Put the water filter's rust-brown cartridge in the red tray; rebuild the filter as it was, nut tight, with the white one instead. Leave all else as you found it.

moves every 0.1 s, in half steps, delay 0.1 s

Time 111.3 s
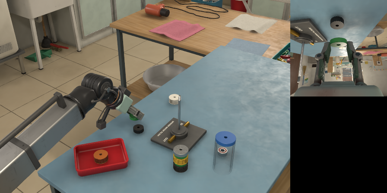C533 R489675502543577547427500568039e448636453

R593500619
R592500618
R592498618
R592498618
R593500619
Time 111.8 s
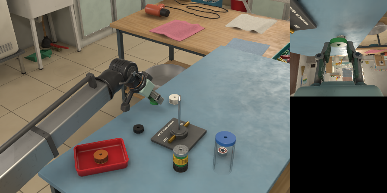C533 R507675525543577547427500568039e466635476

R591502616
R582512605
R568524588
R546534559
R526536533
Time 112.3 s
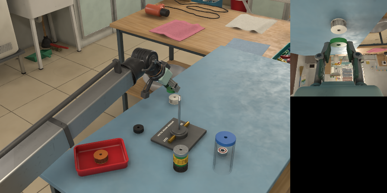C533 R523677545543577547427500568039e483636497

R511526515
hold
hold
R500502500
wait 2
R500508500
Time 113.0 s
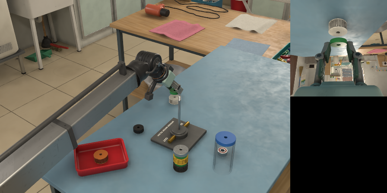C533 R525681548543577547427500568039e486641501

R500514500
R500522500
R500526500
R500524500
R500522500
